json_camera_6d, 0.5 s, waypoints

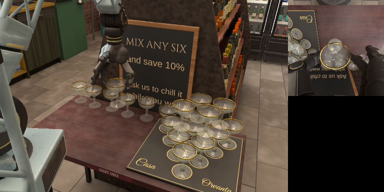R -119 -55 1065, -2 87 49, -90 -23 38, 78, tips 0 -54 176, 30 98 175, 0 47 178, -30 95 176. Base. Camera 721, 2 -88 -48
{"arm": {"position": [-0.119, -0.055, 1.065], "rotation": [-0.440, 0.431, -0.788, -0.898, -0.226, 0.378], "gripper": 0.078, "thumb": [0.000, -0.054, 0.176], "index": [0.030, 0.098, 0.175], "middle": [0.000, 0.047, 0.178], "ring": [-0.030, 0.095, 0.176]}, "base": [0.000, 0.000, 0.000]}

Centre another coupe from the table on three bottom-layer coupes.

{"arm": {"position": [0.036, -0.064, 0.942], "rotation": [-0.414, 0.434, -0.800, -0.910, -0.208, 0.357], "gripper": 0.063, "thumb": [0.000, -0.044, 0.176], "index": [0.030, 0.098, 0.175], "middle": [0.000, 0.030, 0.176], "ring": [-0.030, 0.095, 0.176]}, "base": [0.000, 0.000, 0.000]}
